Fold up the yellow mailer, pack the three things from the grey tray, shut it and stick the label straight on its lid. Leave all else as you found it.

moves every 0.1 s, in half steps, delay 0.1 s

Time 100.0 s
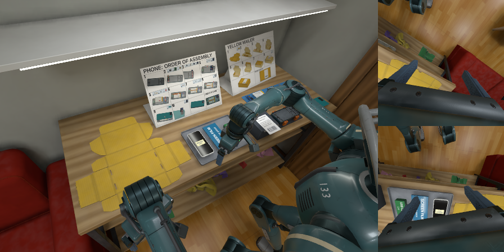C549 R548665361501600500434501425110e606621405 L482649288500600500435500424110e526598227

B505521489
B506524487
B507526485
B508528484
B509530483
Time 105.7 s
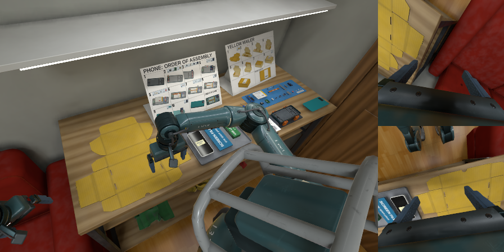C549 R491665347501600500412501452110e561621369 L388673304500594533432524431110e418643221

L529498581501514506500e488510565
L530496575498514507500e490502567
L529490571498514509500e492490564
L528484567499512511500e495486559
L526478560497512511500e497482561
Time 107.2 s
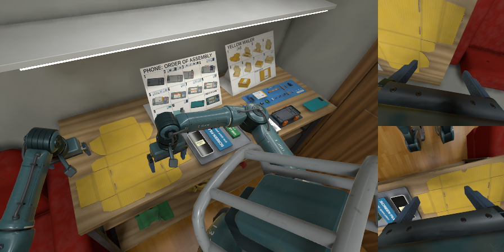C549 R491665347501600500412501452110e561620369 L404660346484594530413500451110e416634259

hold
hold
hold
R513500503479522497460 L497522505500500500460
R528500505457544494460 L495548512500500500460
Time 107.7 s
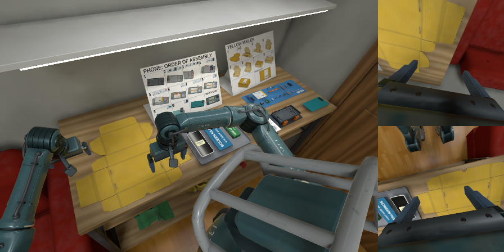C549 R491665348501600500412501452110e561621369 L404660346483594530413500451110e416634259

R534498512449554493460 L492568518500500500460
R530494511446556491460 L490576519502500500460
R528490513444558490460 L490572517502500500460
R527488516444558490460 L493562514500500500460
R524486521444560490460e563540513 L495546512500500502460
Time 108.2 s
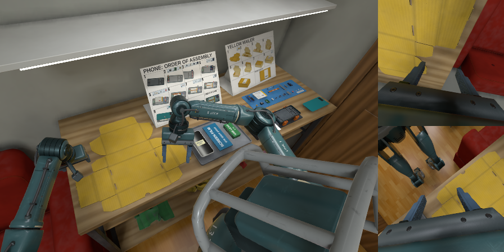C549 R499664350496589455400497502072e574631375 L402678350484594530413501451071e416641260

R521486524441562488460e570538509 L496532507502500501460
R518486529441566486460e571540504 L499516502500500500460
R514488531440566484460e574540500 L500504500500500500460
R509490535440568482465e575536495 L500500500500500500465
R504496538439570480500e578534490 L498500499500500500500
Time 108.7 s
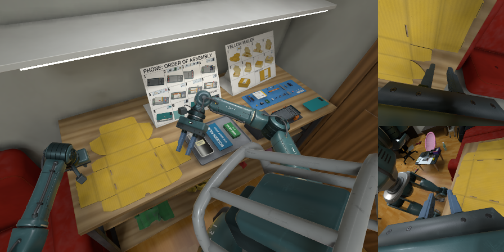C549 R504659357465555424420525555027e593642377 L401685352483594530413500452026e417643261

R498494540437570481500e578532484 L500498502
R495498538435570481500e574526481
R490500540433570480500e573522477
R488500540431568482500e564514477
R485498539431566487500
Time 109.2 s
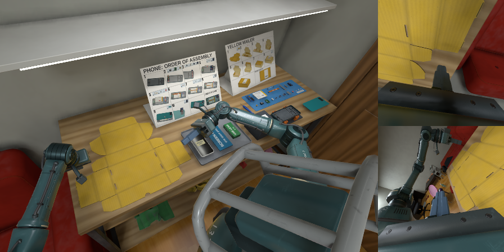C549 R503659368423522439474575560000e614650372 L401686352483594530413500452000e417643261

R483498539429566489500
R483496537430562493500
R482498536431560495500
R482500536433556497500
R483502537436554500500
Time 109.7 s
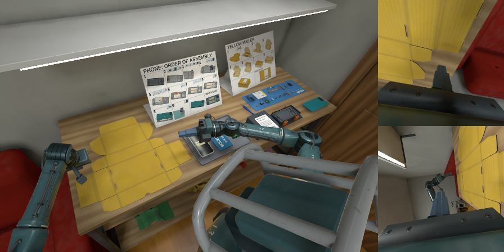C549 R498659378401505487505600503000e625652368 L401686352483594530413500452000e417643261

R483508537440552499500
R484514535443550496500
R482516536445548495500
R483524537447546493500
R482528536450544492500
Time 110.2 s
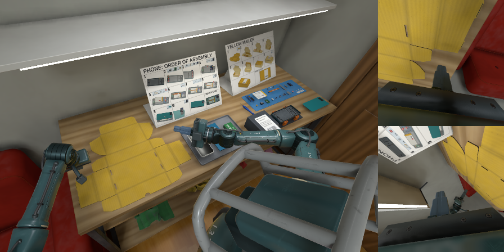C549 R494662388406514531495584447000e620650370 L401686352483594530413500452000e417643261

R482528536452542490500
R482530536452542490500
R484530535454542489500
R488532534454544489500
R491530531454544491500
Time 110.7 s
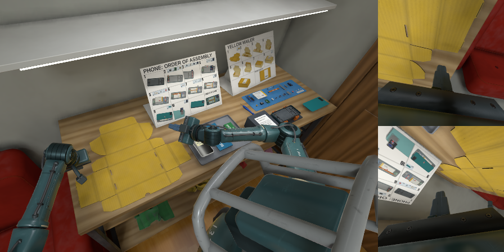C549 R489670398427543553473554420000e604649375 L401685352483594530413500452000e417643261

R494530526454544491500
R495530522452546492500
R500530515454546491500
R502530508455546493500
R504528499455544493500
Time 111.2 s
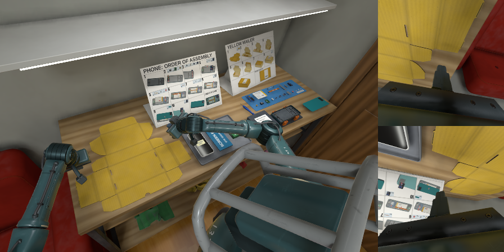C549 R488678404457573553441522423000e586648376 L401686352483594530413500452000e417643261

R506526492457544493500
R505522488461540492500
R504520484465534492500
R503512487478522493500
R502506493491510496500
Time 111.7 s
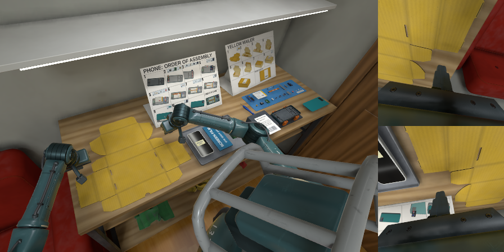C549 R489685402481592533415501448000e573648373 L401686352483594530413500452000e417643261

hold
hold
hold
R500520502e506504500 L498520500
R502542501e508514500 L496540501
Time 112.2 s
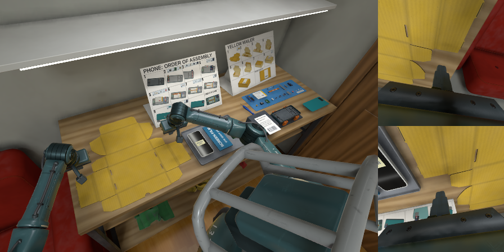C549 R489686401484594530413500452000e571648373 L401686352483594531413500452000e417643261

R504552501 L496552501500502500500
R504552501 L496550501
R502542500 L498542499
R501532498 L501530498
R505516488500502500500 L507514488
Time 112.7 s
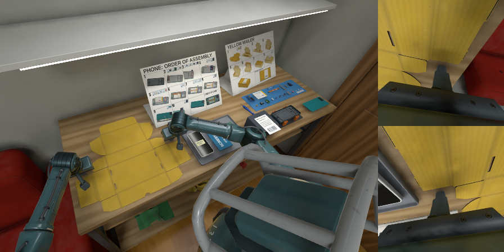C549 R490698401484594530413500452000e573654372 L400698352483594531412500452000e417648261

R514514476 L514510474
R523512455 L523512455e491494459
R530512441 L531512443
R532512440 L532512440
R527512445e530508503 L529512445
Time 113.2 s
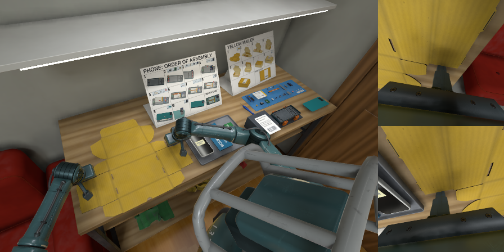C549 R495698393483593531412500452000e577656373 L405698344482592534412500452000e416647252

R522512457 L524512457
R517512469 L517512469
R511512479 L511512479
hold
L505512488
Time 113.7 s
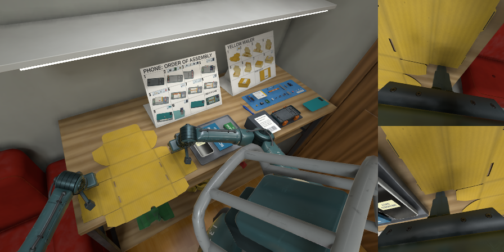C549 R499698386483593532412500452000e582657374 L409698337482593533412500452000e415646243

L504512491
hold
hold
R499484494496498499500 L501496496495498497500
R495460489497492497540 L503478497
R485452458507470494540 L518460506498500492500
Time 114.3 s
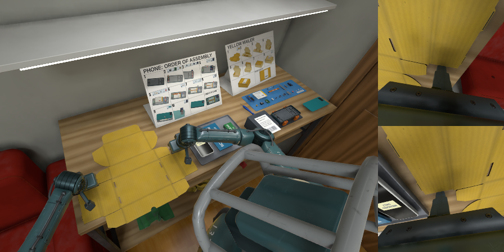C549 R499698385483594530412500452000e582657374 L409698336483594531412500452000e415646243

R477466419515446488540 L538458513498502484500
R474482397520432482540 L562474517495504474500
R472490392522426482540e455476495 L581492518496504468500
R473496387522424482538e450476492 L591500518497504464500
R473496387520426482500e443476488 L591500518496506462500
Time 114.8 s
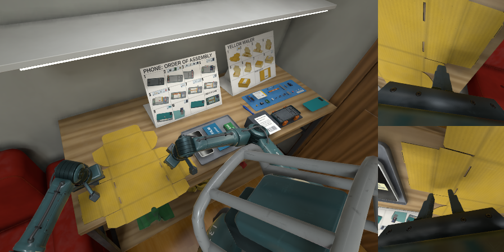C549 R493690364478592534448519417039e574651373 L422691339501596529413515453000e415645249

R473496387520426482500e437480481 L587500519494506462500
R475496385520426482500e434478478 L583500518495506464500
R475496385520426482500 L571508513498506469500
R474502391521428484500 L558520510497504474500
R472528431514450488500 L533530508498502484500
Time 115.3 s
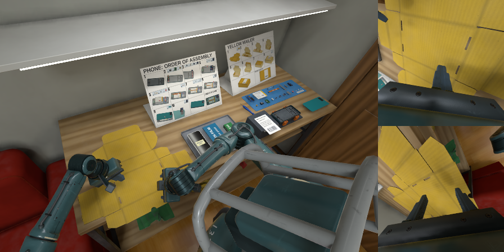C549 R486689333470589533520540410068e555644367 L445691344534591524420542457000e417650257

R473554476507474494500 L511536503e502510501
R481558505501490498500 L502532501e501506498
R486542516 L500524500e501506498
R487524522 L500518500
R488506526
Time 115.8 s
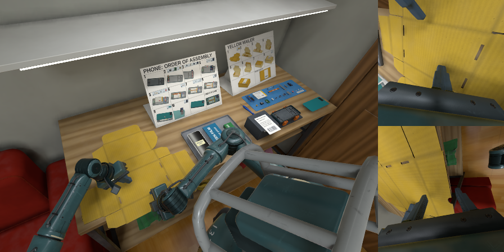C549 R480700325467589531544544422068e549647363 L450698345541588524423547458000e418653258

R490484519499498502500
R493464512495496505488
R491450515489496507500
R487446522483496504476
R482452536471498499500
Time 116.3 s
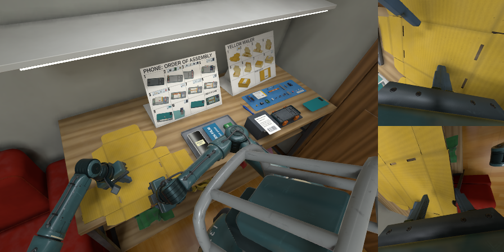C549 R478694329464590526545541421058e553645366 L450698346541588525423548458000e418653258

R481464540462498495479
R487498516464498495500
R493530487470498495478
R495540487478500495500
R496536501486500495481 L500512492
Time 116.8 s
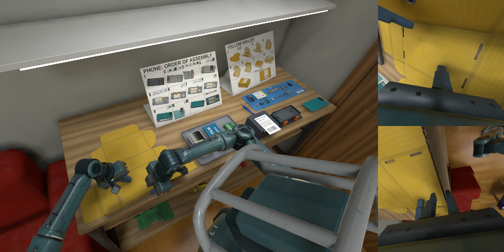C549 R475691332467594497549514414019e559648368 L450698346541588525423548458000e418653258

R496524507 L493486481499502496500
R500516502497502497500 L485456467500500492500
L478430454504500491500
L474426439506500490500
L477444419507500488500
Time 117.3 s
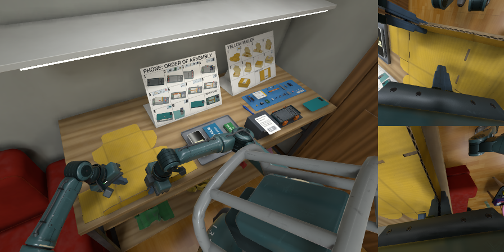C549 R474694332468594491549509413003e559651368 L447689339545585526425552458000e416650250

L481466404507502486500
L484476399507502486500
L485482401507500486500
L488504412505500486500
L490532430505502486500
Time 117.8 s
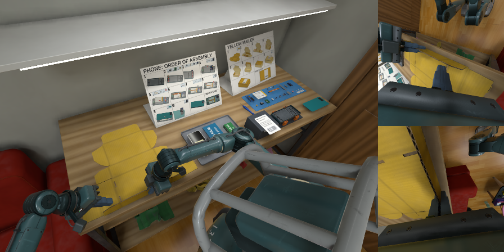C549 R474694332468594491549509413003e559651368 L442678313555577532432563463000e418641221

L499566471505502488500
L503584512504500491500
L484556541
L461516557
L470498570e483528562
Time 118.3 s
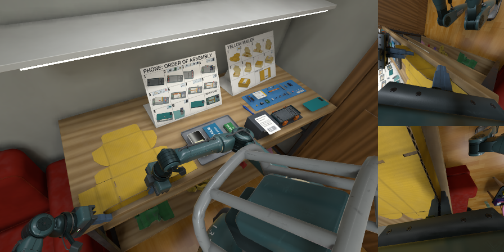C549 R474694332468594491549509413003e559651368 L440693309562570535438571466000e420641217

L496496573e486524566
L524496568
L545498555
L562500534
L569502511
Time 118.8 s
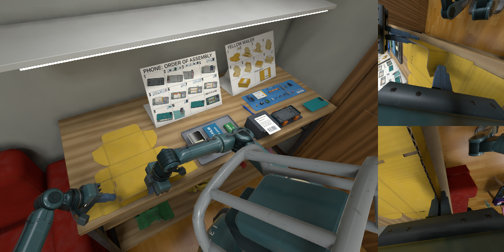C549 R474694332468594492549509413003e559651368 L442692326562571534438570466000e416648233

L562502490
L550504477
L529504482
L506504492500502498500
L467502508
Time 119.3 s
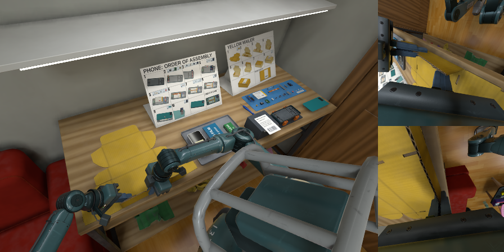C549 R475694331469594491551508414003e559651368 L455692326561571536438570466000e417648231

L431498520
L420498504
L433500480
L457502478
L479502491
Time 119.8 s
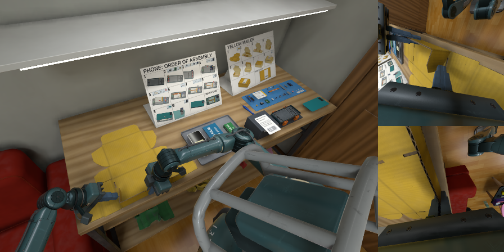C549 R474694332469594491550508414003e559651368 L440692325562570535438571466000e416649232

L493502498
L498500500
hold
hold
hold
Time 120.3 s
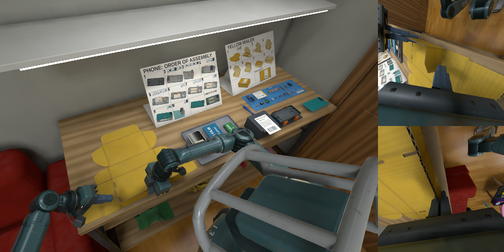C549 R474694332469594491550508414003e559651368 L438692324562571535438571466000e417648231

hold
hold
L499502502
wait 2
L500502500
hold
L478498512
L442492531499498502500
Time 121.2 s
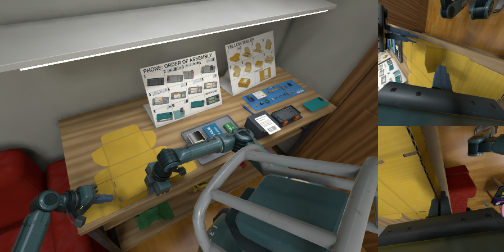C549 R474694332469594491550508414003e559651368 L437692324562571535438571466000e417648231

R502502501507504502500 L420486543497498505500e495502559
R503478503520504513500 L415486547e497500569
R505450503530504521500 L413486549499498504500e500500579
R506436499535502522500 L415490549497498505500e505494585
R504440499535502522500 L435512546e511500582
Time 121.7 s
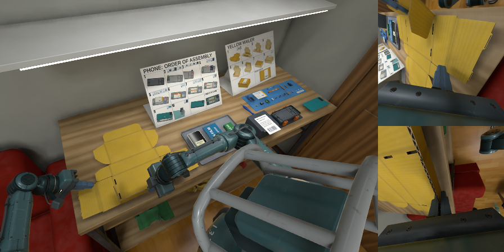C549 R475687332458590508546529416003e560647369 L415688336559573534437568464000e416649247

R502452501533502525500 L475550539
R500470502523500519500 L510556532
R500488500510500508500 L535530530
R498516499492498492500 L541504523
R495554495470498473500 L532492512500498502500
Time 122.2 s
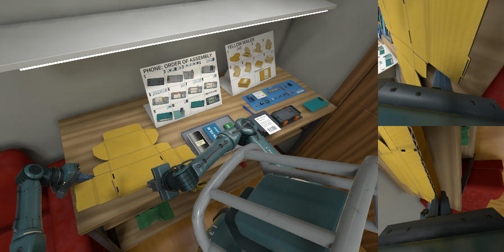C549 R476678333446580526540551424003e560640370 L415696346559574534436568463000e418652262

R494572493456498466500 L522484507
R495570497453498471500 L521474509
R498552500464498480500 L524470514
R502534501478498487500 L529472517
R502516500490500492500 L537482522
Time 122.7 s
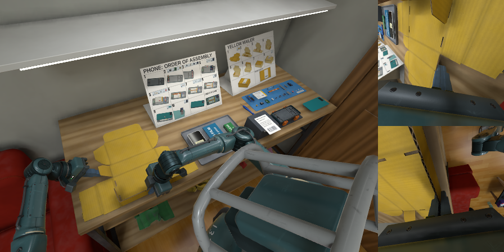C549 R474694332467594494548511413003e559650368 L421691349558574534436567463000e418651260

R501514498495500495500 L546494527
R501514498 L558506533e504504517
L565516537e506504523
L555526531
L532538519
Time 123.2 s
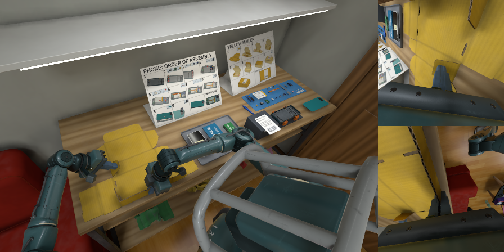C549 R474694332468594491548508413003e559651368 L436691358558574534436567463000e419652265

L513538509
L503520503
L498498499494500510526
L491480496483500529500
L479456491476500541500
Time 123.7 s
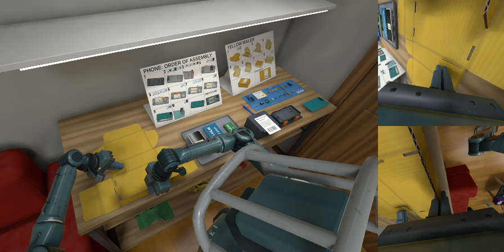C549 R474694332468594491548508413003e559651368 L439695359553579531432562461007e420654267

L473434492474500544500
L464436495474500544507
L452452500473500540500
L451470502474500536500
Re500506498 L457484503477500533500e524460545
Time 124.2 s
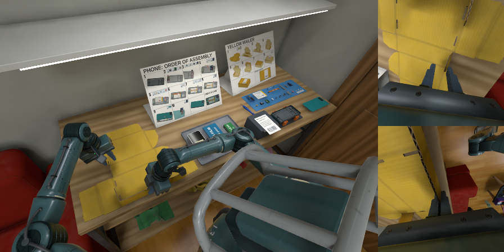C549 R474694332468594491548508413003e559651368 L429680358517598509415519450028e422638277

L471492501482502525500
L486498502489502513500
L494502501
hold
L498502500500500500500
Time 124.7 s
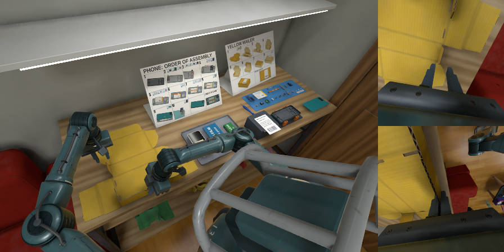C549 R474694332468594491548508413003e559651368 L424678358502600497413500450028e426632285

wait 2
R501514498499498496508 L504530507500502500497
L505558513500506500500
L505570511500504500497
L503564503
L502540500500500500497
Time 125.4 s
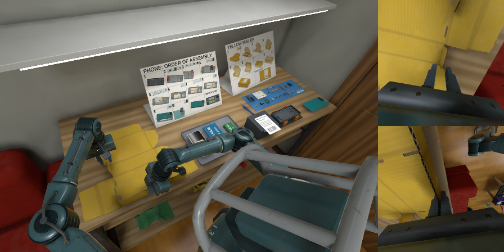C549 R474694332469595491548508413003e559651368 L425688360502600497412500452023e427637286

hold
L500502500500500500497
hold
L498500500500500500497
hold
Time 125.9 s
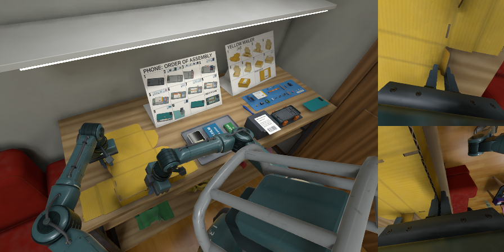C549 R474694332469595491549508413003e559651368 L425694360502600497412500452017e427640286

L500500500500500500497
hold
L498502500500500500497
hold
L500502502500500500497
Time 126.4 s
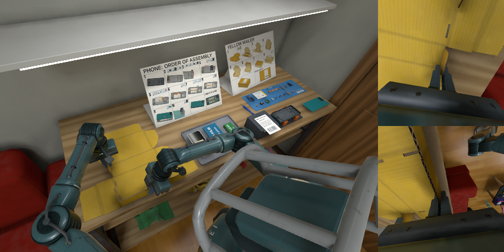C549 R474694332469595491549508413003e559651368 L425693360501600497412500452005e427639286

hold
hold
L498500500
R500510500 L497498503504500501500
R495508503e496494499 L495496505509500504508
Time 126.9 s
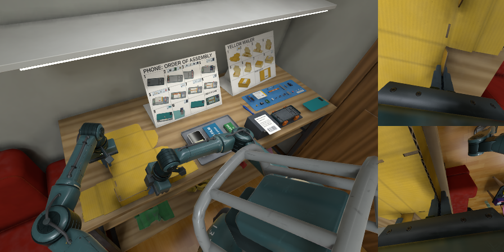C549 R474694332469595491549508413003e559651368 L425693360501600498412500452002e427640286

R486508512497500497500 L487488507526500514500
R478508520495500495500 L482480509543500524500e462490431
R472508528495498495500 L477476506553498530500
R465508534 L477474506562498532500
R462508537497500497500 L480480503564500533500
